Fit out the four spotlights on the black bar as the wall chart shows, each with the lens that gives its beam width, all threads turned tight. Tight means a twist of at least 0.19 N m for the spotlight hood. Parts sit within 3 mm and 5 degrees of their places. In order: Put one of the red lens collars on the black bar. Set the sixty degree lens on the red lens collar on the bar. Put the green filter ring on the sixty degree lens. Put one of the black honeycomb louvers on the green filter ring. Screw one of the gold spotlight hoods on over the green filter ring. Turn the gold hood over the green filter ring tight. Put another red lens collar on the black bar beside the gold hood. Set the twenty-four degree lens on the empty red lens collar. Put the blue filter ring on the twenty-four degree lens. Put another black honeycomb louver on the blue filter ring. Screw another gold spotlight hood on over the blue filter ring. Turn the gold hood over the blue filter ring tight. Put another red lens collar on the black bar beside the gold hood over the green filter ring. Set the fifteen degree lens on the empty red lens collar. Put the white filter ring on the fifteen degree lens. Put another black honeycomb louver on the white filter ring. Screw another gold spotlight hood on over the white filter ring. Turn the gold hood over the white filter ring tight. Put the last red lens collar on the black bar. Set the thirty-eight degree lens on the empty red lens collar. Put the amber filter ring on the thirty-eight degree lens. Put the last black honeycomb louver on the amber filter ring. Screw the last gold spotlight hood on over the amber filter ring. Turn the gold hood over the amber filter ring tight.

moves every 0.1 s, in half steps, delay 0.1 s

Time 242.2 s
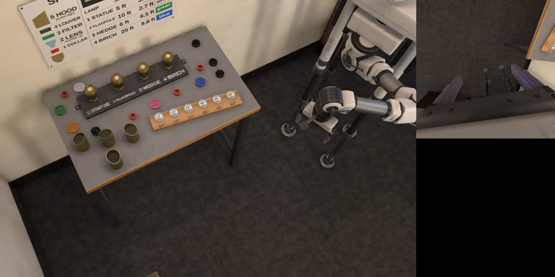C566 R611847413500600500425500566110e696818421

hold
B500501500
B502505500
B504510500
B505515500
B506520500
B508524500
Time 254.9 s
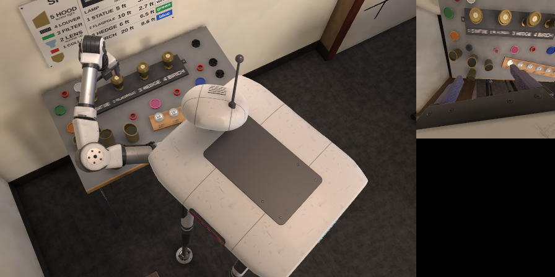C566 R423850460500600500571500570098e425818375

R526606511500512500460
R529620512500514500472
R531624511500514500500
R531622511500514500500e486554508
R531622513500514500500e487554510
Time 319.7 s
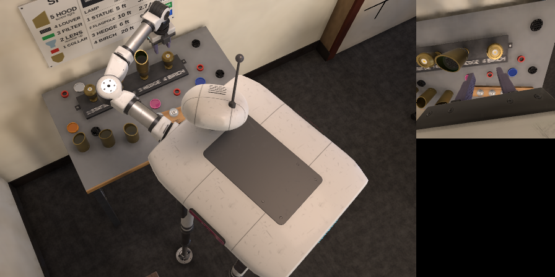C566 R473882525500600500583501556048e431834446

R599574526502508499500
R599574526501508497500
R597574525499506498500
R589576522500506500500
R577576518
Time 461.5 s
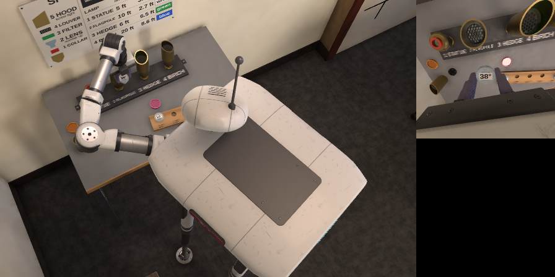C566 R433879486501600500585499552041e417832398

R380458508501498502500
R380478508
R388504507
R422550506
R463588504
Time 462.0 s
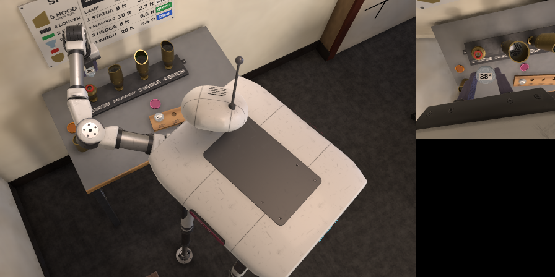C566 R398871487501600500585499553041e418831401

R489594505
R497576503
R501550502
R502532499
R502514499
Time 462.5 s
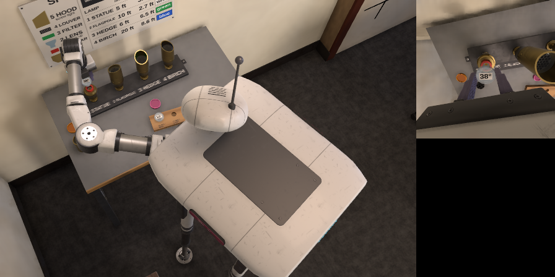C566 R392890488500600500585500553041e416841401

R500504500
hold
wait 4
R503510501
R503522501
R502528499
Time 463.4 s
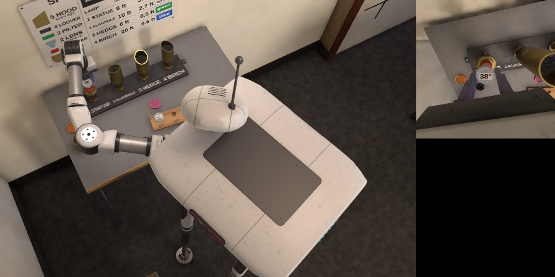C566 R393893488500600500585500553041e416842401

R500526500
R500518500
R500510500
R500504500
R500502500
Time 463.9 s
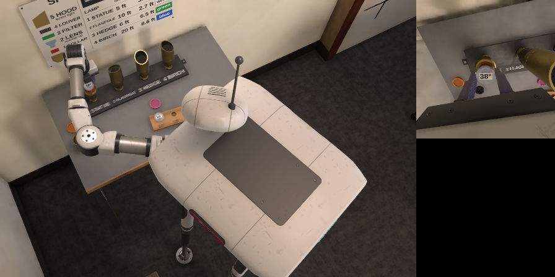C566 R393899488500600500585500553041e415845401

hold
hold
hold
R500502500500500500513
hold
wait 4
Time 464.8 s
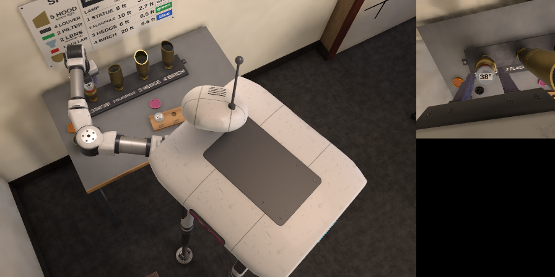C566 R393899488500600500585500553054e415845401

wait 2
R500488500500500500511
R499472498
R495448493
R488434481500496500500
R471458451500488500500
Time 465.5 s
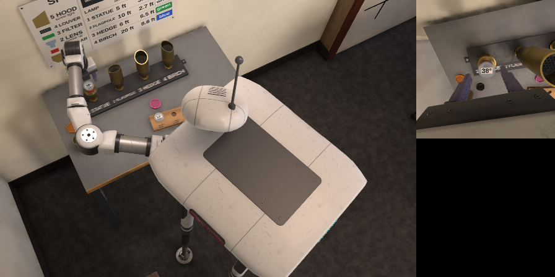C566 R392891487500600500585500553065e416842400

R455496421500480500500
R447532407500478500500
R447554407500478500500
R452568414499480498500
R455576423500482500500
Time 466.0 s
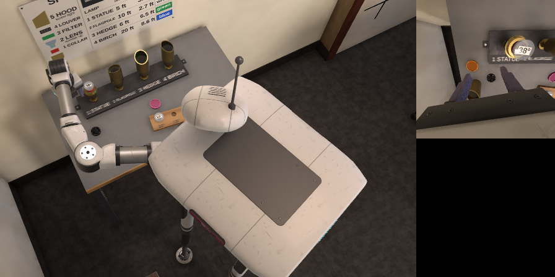C566 R380896465500600500574500567065e416843385

R465584441500486500500
R478588462500490500500
R490580480
R497566493
R499544498
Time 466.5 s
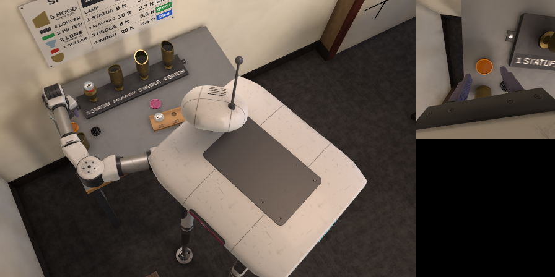C566 R373917453500600500567500574065e418853375

R500526500
R500512500
hold
R500500500
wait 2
R499508498
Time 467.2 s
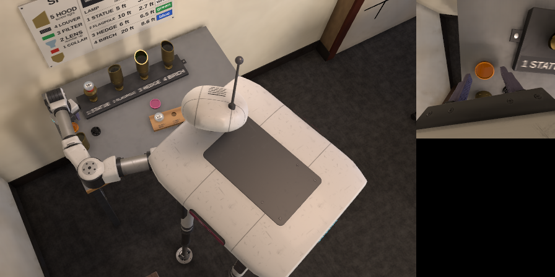C566 R373923453500600500567500574065e418857375

R500516496
R500524496
R500526496
R498520496
R499512498500498500477
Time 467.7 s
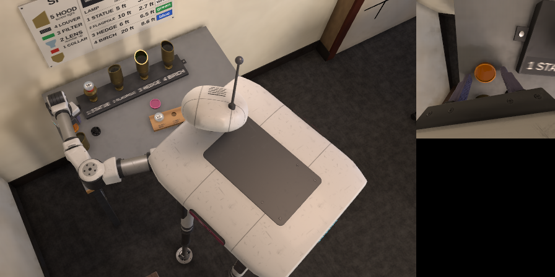C566 R373927452500600500567500574065e418859375

R500506500
R501504502
hold
hold
hold
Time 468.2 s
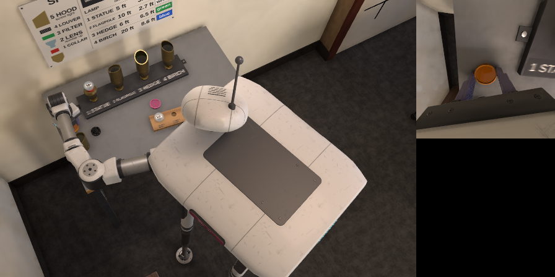C566 R373929452500600500567500575047e418860375

hold
R500500500500500500494
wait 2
R500488500
R500472500
R499446498
R500422500
R502400506500502500500
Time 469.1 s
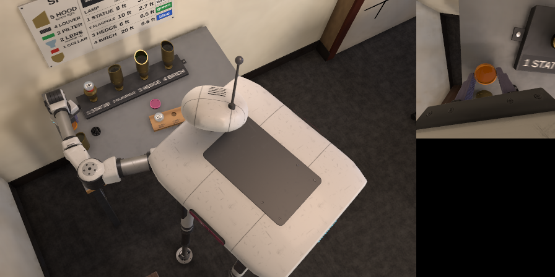C566 R373921452500600500567500575047e418857374

R508388514500504500500
R522396537500508500500
R535414564497514499500
R547440587497518499500
R553460597500522500500
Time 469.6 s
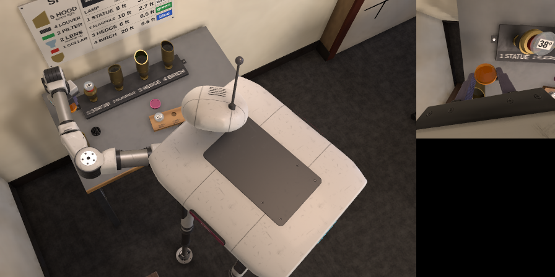C566 R379895463500600500572500569047e417843379

R554476595500522500500
R549484588502520499500
R540498572502514499500
R530512552500510500500
R516520528500506500500
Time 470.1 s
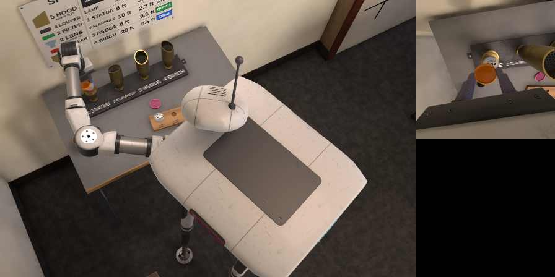C566 R392890485500600500583500556047e416840398

R504520509
R500512500
hold
hold
hold
hold
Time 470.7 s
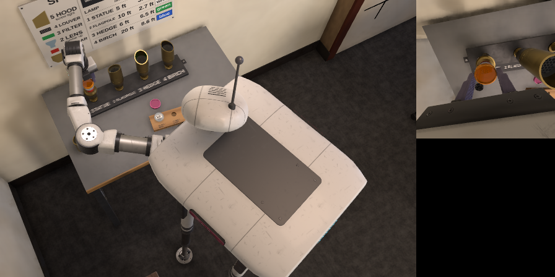C566 R393894488500600500584500554047e416841401

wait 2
R500510500
R500518500
R500518500
R500510500
R500504500
R500502500
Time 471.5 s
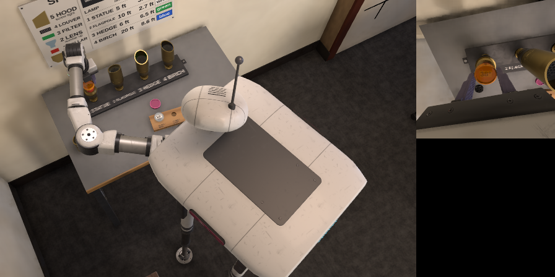C566 R393897488500600500584500554047e415843401

hold
hold
hold
R500502500500500500513
hold
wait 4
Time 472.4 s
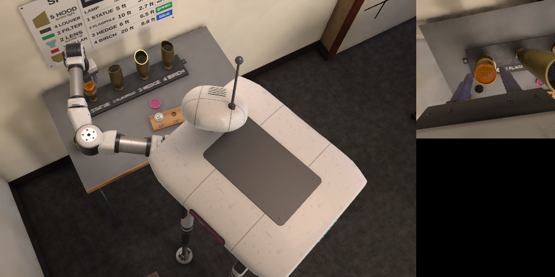C566 R393897488500600500584500554060e415843401

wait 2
R500488500
R501472497500498500497
R501454482501484502500
R504448462501466502500
R509472432503440501500
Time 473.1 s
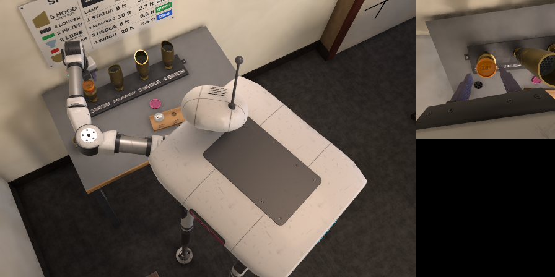C566 R393890485499600500579500561060e416840399

R512506409503418503500
R514530397502406504500
R513542395502404504500
R513560401500410504500
R512576413499422503500
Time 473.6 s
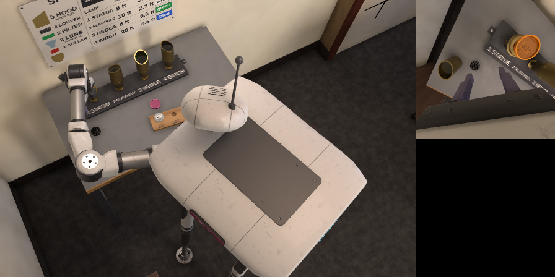C566 R396895460495600501513500599057e419837374

R507588439499444503500
R505592465501468502500
R503584486500486500500
R502566495
R500544500
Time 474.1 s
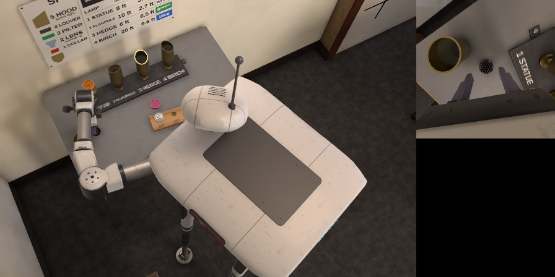C566 R398917448493600498476500597057e423845362

R501526502
R500512500
hold
hold
R500500500
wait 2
R501508502
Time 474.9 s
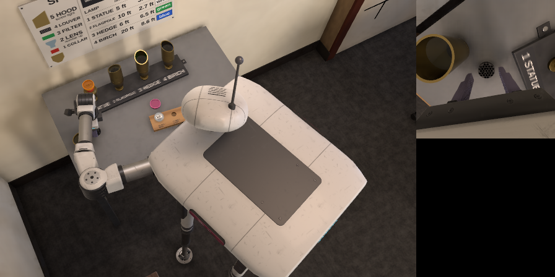C566 R398922448493600498476500597057e422848363

R501516502
R501524502
R501526502
R501520502
R500512500500500500477
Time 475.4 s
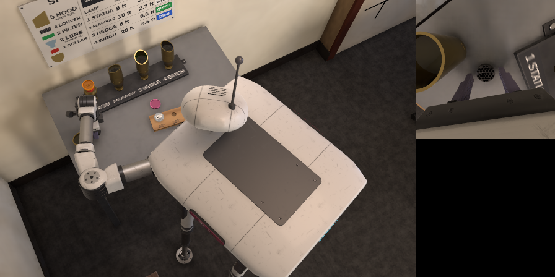C566 R398928449493600498476500597057e422851363

hold
R500502500
hold
hold
hold
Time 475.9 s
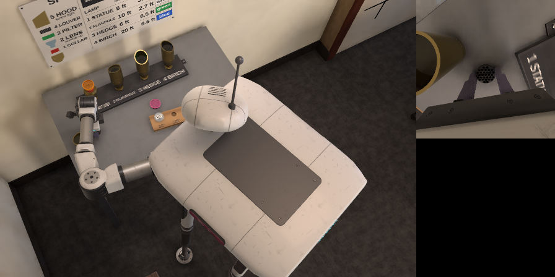C566 R398929449493600498476500597041e422852364

hold
R500500500500500500493
R500500500500500500504
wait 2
R500488500
R500474500
R499450498
R498426501500502500500
R498404510500510500500
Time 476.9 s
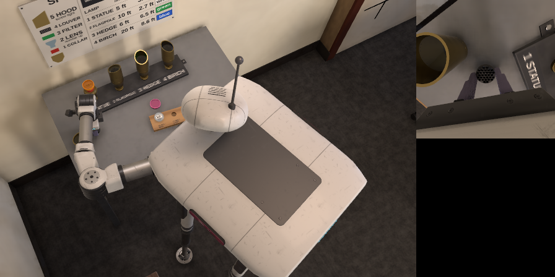C566 R398923449493600498476500597041e422848363

R497394523500522500500
R495402545500542500500
R491416567500560500500
R488436581500572500500
R489450583500576500500
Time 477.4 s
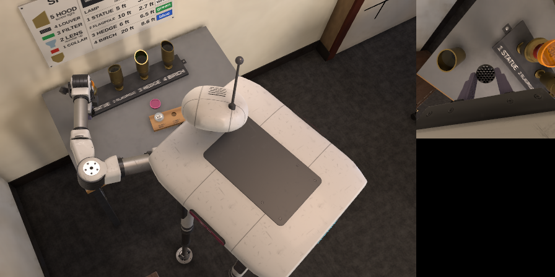C566 R397897458493600501506500600041e421837370

R489458583500576500500
R489462583500576500500
R491472577501572502500
R491484568503562501500
R493508551502546499500
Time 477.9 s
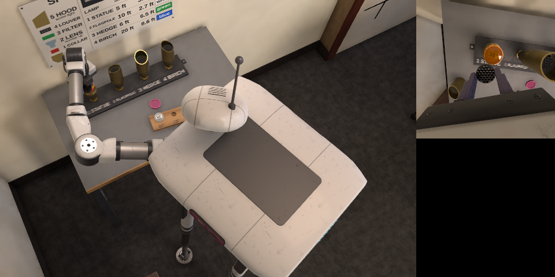C566 R394886480495600504569500572041e417835390

R496530532500532500500
R497532514501516502500
R500522504
R500512500
hold
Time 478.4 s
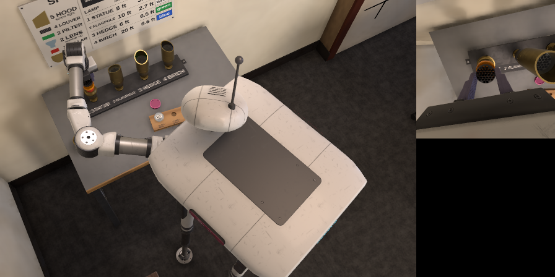C566 R393891488496600506585500552041e416839397

hold
hold
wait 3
R500510500
R500518500
R500518500
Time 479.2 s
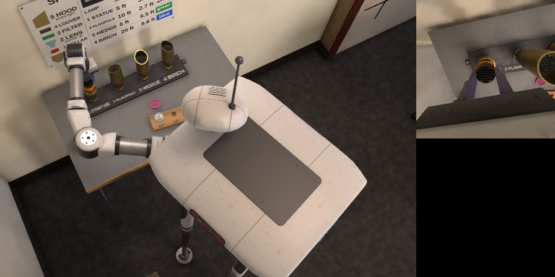C566 R393893488496600506585500552041e416840397

R500512500
hold
hold
R500502500
hold
hold
R500502500500500500513
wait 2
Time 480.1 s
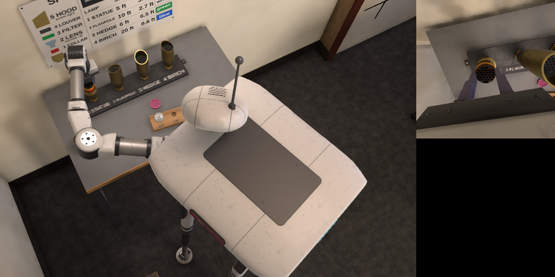C566 R393895488496600506585500552041e416841396

hold
hold
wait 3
R499486498500498500522
R498472496499492498500
R497466488499466498500
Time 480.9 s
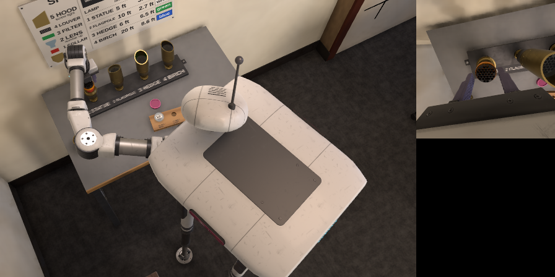C566 R393893487496600506584500554054e416841396

R497470477498436501500
R497478467498414501500
R496486463499402498500
R496494463499398498500
R496498463499398498500
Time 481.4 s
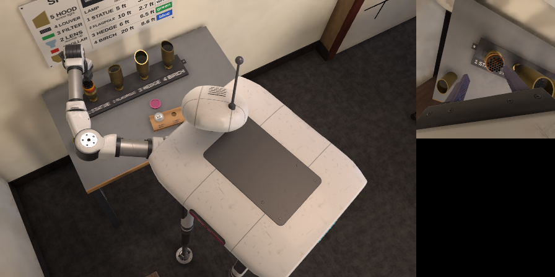C566 R392887480494600502530500595076e417835392

R496502463499398498500
R496502463499398498500
R497504462500398500500
R498504464500398500500
R496504465500398500500
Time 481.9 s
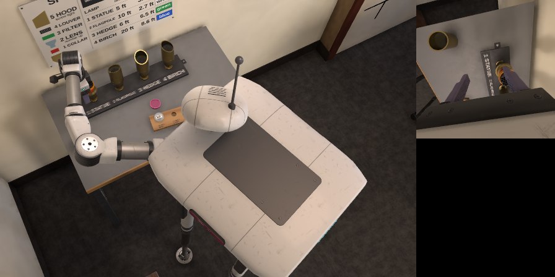C566 R391888470496600497440500580076e419830386

R496504465501398497500
R498504464502398499500
R498504464500398500500
R496504465500398500500
R496506465502398499500
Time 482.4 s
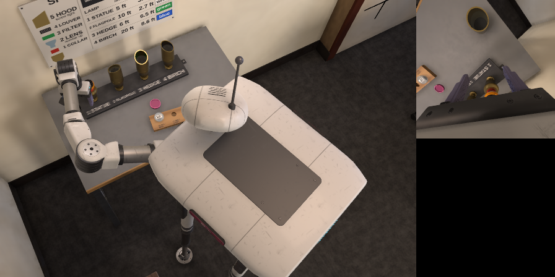C566 R390888461499600496400500506076e421826379

R496504465501398502500e508504466
R496504465500398500500e507510465
R496506465500398500500e511496469
R496504465501398502500e515490468
R496504465501398502500e510506466
